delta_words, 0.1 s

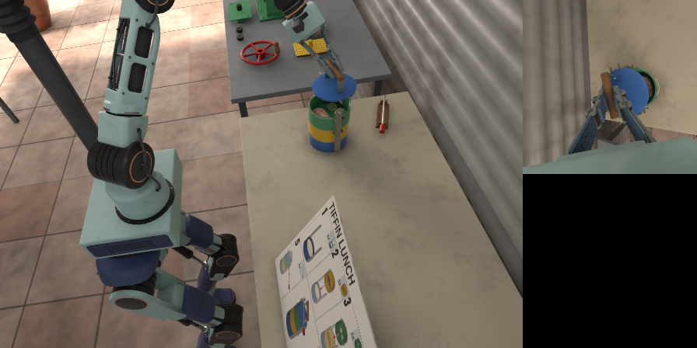R 125 670 916, 51 81 -29, -86 43 -28, 16. Base. Camera 945, -9 77 63, 99 12 0

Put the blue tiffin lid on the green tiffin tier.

R left 13 down 10 near 7 tipleft 1 close 16 B500500500
